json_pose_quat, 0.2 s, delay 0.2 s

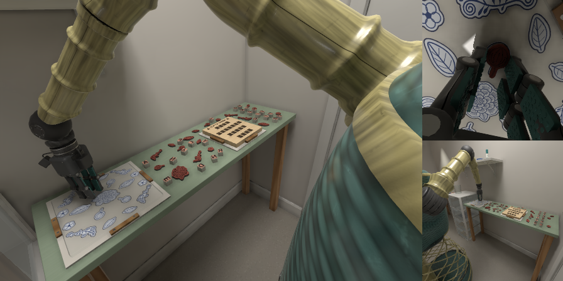R 774 145 38, -4 -2 -100, 57 -82 -1, 24. Base. Camera 158 164 453, 64 -58 -51, -70 -71 -8
{"arm": {"position": [0.774, 0.145, 0.038], "rotation": [0.003, 0.954, 0.298, -0.021], "gripper": 0.024}, "base": [0.000, 0.000, 0.000]}

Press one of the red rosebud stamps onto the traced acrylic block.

{"arm": {"position": [0.774, 0.145, 0.036], "rotation": [0.004, 0.954, 0.297, -0.022], "gripper": 0.035}}
